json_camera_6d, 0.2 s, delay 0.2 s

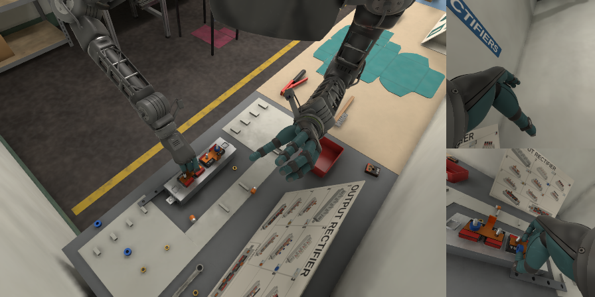R -107 56 871, 10 60 80, 59 61 -53, 16, tips 17 25 106, 17 69 108, 6 43 75, -10 40 66. L 82 21 493, -82 52 -21, -29 -7 96, 96, tips 15 12 123, 21 -106 124, 4 -106 125, -13 -107 122. Base. Camera 805, 3 -58 -81
{"right": {"position": [-0.107, 0.056, 0.871], "rotation": [0.799, -0.523, 0.296, 0.593, 0.608, -0.528], "gripper": 0.016, "thumb": [0.017, 0.025, 0.106], "index": [0.017, 0.069, 0.108], "middle": [0.006, 0.043, 0.075], "ring": [-0.010, 0.040, 0.066]}, "left": {"position": [0.082, 0.021, 0.493], "rotation": [-0.486, -0.849, -0.205, -0.288, -0.065, 0.955], "gripper": 0.096, "thumb": [0.015, 0.012, 0.123], "index": [0.021, -0.106, 0.124], "middle": [0.004, -0.106, 0.125], "ring": [-0.013, -0.107, 0.122]}, "base": [0.000, 0.000, 0.000]}

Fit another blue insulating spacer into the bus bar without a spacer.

{"right": {"position": [-0.108, 0.061, 0.879], "rotation": [0.799, -0.523, 0.296, 0.593, 0.608, -0.528], "gripper": 0.016, "thumb": [0.017, 0.024, 0.107], "index": [0.017, 0.068, 0.107], "middle": [0.006, 0.044, 0.074], "ring": [-0.010, 0.040, 0.066]}, "left": {"position": [0.081, 0.021, 0.493], "rotation": [-0.486, -0.849, -0.205, -0.288, -0.065, 0.955], "gripper": 0.096, "thumb": [0.015, 0.012, 0.123], "index": [0.021, -0.106, 0.124], "middle": [0.004, -0.106, 0.125], "ring": [-0.013, -0.107, 0.122]}, "base": [0.000, 0.000, 0.000]}
